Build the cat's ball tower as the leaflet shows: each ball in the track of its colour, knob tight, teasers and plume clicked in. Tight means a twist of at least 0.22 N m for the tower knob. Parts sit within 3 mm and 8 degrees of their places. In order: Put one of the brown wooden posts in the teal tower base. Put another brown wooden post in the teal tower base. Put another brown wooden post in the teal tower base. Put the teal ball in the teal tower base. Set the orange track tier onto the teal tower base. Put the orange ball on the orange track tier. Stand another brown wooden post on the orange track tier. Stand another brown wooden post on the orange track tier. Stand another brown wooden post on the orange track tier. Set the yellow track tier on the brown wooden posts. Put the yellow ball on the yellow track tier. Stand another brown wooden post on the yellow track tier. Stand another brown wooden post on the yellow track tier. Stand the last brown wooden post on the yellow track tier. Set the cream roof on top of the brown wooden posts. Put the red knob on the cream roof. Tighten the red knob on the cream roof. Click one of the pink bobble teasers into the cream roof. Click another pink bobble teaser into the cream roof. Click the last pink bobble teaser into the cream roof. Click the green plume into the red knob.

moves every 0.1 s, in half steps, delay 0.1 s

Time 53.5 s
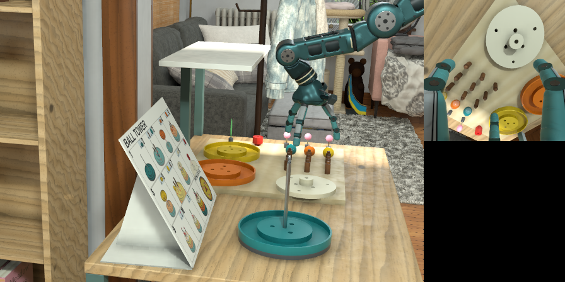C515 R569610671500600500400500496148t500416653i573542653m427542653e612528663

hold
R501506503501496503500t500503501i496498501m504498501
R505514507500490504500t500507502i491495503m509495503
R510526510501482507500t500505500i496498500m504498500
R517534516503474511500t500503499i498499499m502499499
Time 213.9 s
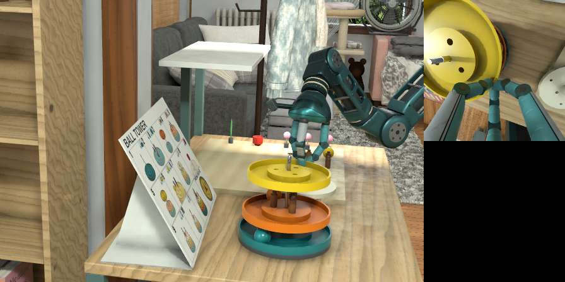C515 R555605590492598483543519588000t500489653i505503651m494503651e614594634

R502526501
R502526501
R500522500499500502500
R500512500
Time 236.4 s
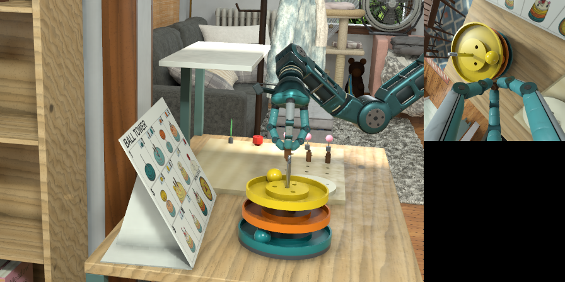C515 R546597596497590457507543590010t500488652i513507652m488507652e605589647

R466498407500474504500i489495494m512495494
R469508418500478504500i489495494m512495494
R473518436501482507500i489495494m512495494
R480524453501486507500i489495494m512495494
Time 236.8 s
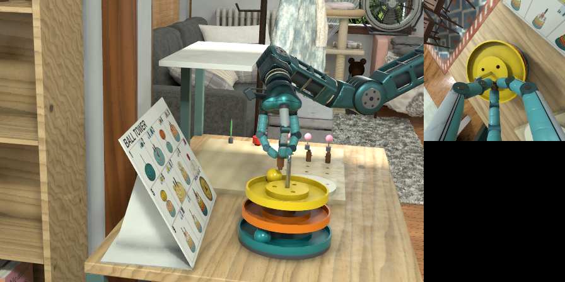C515 R540597577503590457490543590010t500488652i512507652m488507652e597574636

R486524472502490505500i489495494m512495494
R492518485i489495494m512495494
R495510493501498503500i489495494m512495494
Ri489495494m512495494
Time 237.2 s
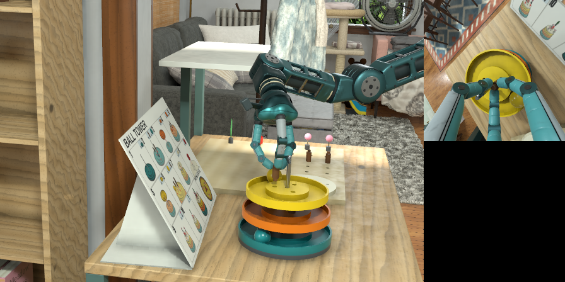C515 R537601572504591458483542589010t500488652i512507652m488507652e594565632

Ri489495494m512495494
Ri489495495m512495494
Ri489495495m512495494
R502504501498500499500i489495494m512495494
R502508501496500500500i489495494m512495494
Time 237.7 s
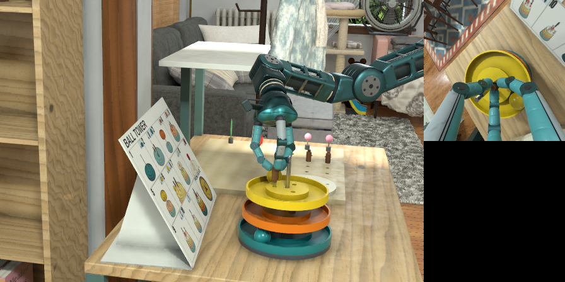C515 R537601572503591458483542589010t500488652i513507652m488507652e594565631

R499510502i489495494m512495494
R497508501i489495494m512495494
R500504500i489495494m512495494
Ri489495494m512495494
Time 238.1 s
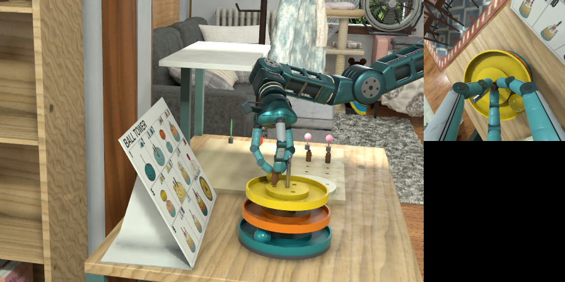C515 R537603572503590456483544588010t500488652i512507652m488507652e595566632

Ri489495494m512495494
Ri489495494m512495494
Ri489495494m512495494
R500504500i489495494m512495494
R500508500i489495494m512495494
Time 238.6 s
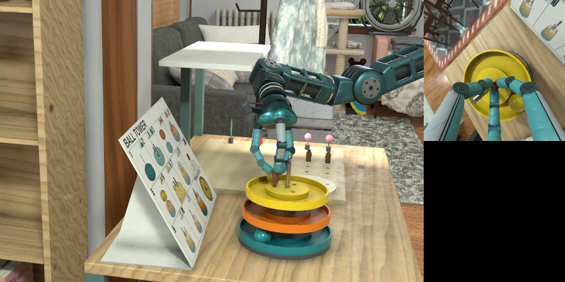C515 R537603572503590456483544588010t500488652i512507652m488507652e595566632

R500510500i489495494m512495494
R500508500i489495494m512495494
R500508500i489495494m512495494
R500506500i489495494m512495494
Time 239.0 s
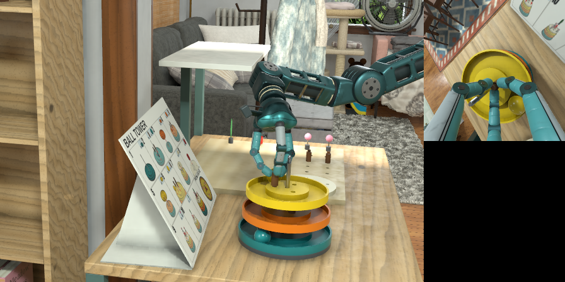C515 R537605572503590456483544588010t500488652i512507652m488507652e595566632

R500504500i489495494m512495494
Ri489495494m512495494
Ri489495494m512495494
Ri489495494m512495494
Rt500506497i492496496m509496495
Rt500502499i497499499m503499499
Rt500499500i501500500m499500500
Rt500499500i501501500m499501500
Rt500498500i501501500m498501500
Rt500498500i502501500m498501500
